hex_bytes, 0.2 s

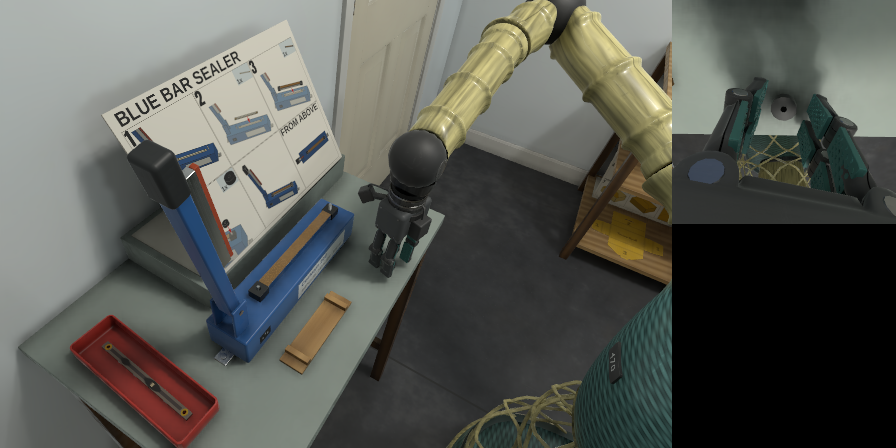R 155 624 522, 0 100 0, 72 0 69, 44. Camera 657, 6 72 69, 100 -8 0

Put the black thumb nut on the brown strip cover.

8018048888008008009C7
